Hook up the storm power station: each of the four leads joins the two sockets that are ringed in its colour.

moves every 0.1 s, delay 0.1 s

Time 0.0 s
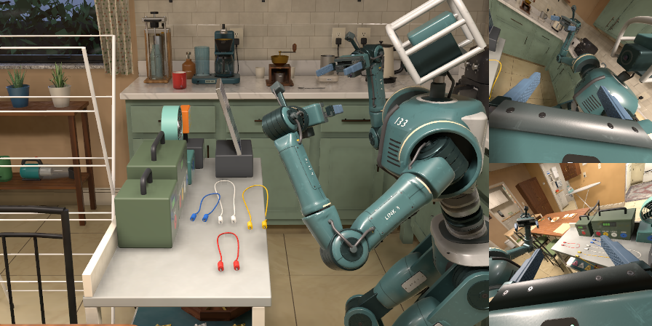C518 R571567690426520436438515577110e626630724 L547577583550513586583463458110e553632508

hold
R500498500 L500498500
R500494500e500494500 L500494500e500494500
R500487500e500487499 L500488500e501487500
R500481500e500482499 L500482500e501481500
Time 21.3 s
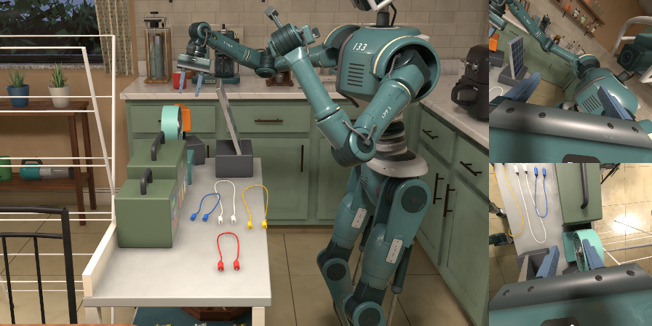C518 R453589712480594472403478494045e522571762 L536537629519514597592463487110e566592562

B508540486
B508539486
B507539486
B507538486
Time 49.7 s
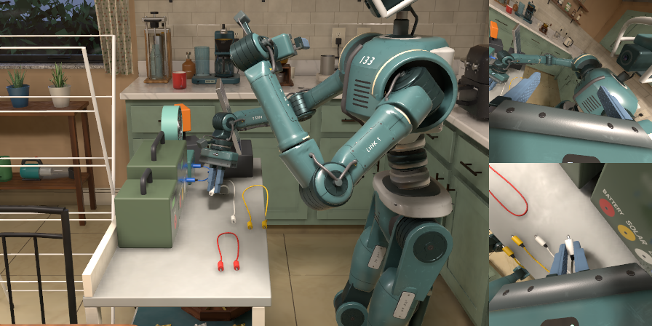C518 R475651648479594475419498559013e550597703 L523537570536513592588463471110e540592497

R488497532501533503500
R489505532499533504500
R489512531498533505500
R489516529497532505500
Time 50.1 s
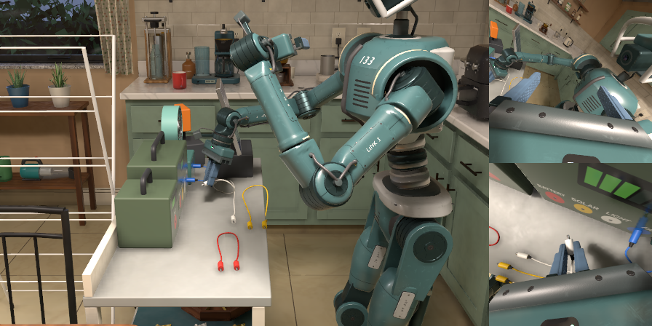C518 R470652662465593488457495590013e555598706 L523537570536513592588463471110e540592497

R490517526496530506500
R493515520496525506500
R495512515497518504500
R496508511498512503500
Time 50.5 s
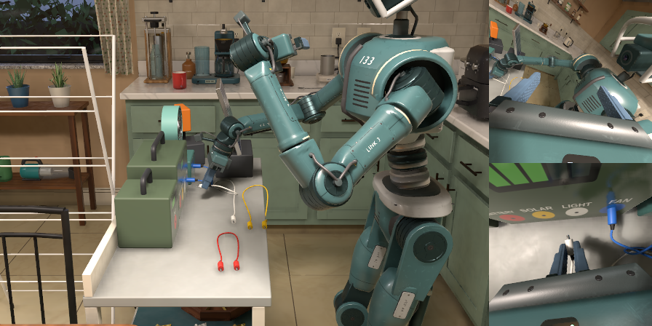C518 R467658672455589498493499600013e559602706 L523537570536513592588463471110e540592497

R497504507498508502500
R499503504499505501500
R499502502
R500501501500501501500
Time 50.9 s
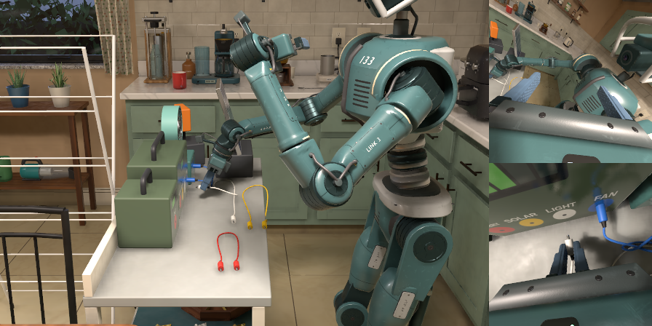C518 R466660674453588500501500600013e559603705 L523537570536513592588463471110e540592497

hold
R500500500500500500500
hold
hold
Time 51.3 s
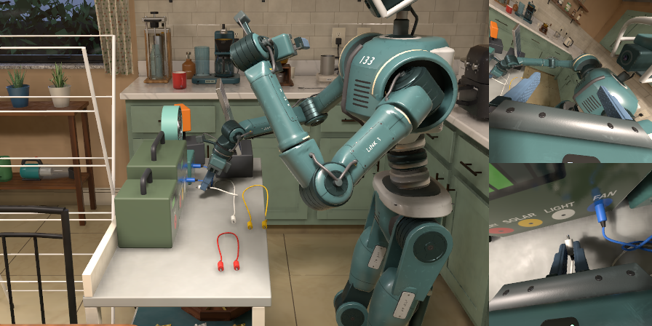C518 R466660674453588500502500600013e560603705 L523537570536513592588463471110e540592497

hold
R493498500
R485497500
R481497500
R483498500
